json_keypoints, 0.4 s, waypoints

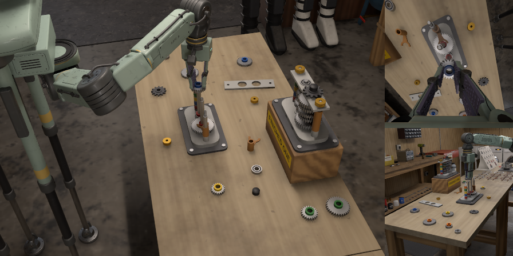R 642 -81 181, 0 0 -100, -92 40 0, 22. Base. Camera 438 -1233 1054, 11 73 -68, 98 -19 -4
{"arm": {"points": [641.9, -81.1, 300.5, 661.1, -89.5, 180.5, 622.6, -72.8, 180.5]}, "base": [0.0, 0.0, 0.000]}

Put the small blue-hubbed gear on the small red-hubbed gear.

{"arm": {"points": [642.6, -83.3, 250.4, 657.1, -89.6, 130.4, 627.9, -77.1, 130.4]}, "base": [-0.1, 0.0, 0.000]}
